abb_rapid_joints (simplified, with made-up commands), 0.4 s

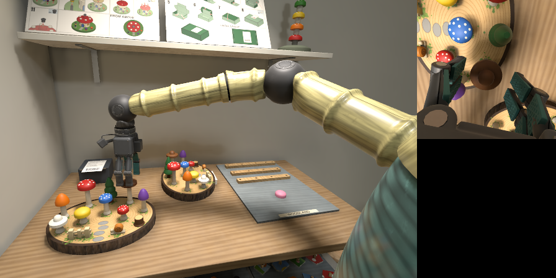R joints 109 3 67 72 -64 -76 -5, 817 189 134, 0 0 -100, 92 -39 0, 74. Torso joints 599. Base. Camera 99 239 480, 86 -42 -29, -42 -90 4
MoveAbsJ [109.1,2.6,67.1,71.7,-64.3,-76.4,-5.3], v10, fine, tool0;
g_MoveTo 74.1;
Set_torso [598.8];
Set_base [0.0,0.0,0.0];

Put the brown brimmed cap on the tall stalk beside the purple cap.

MoveAbsJ [112.9,9.8,67.7,80.0,-64.0,-77.4,-4.5], v200, fine, tool0;
Set_base [-0.1,0.0,0.0];
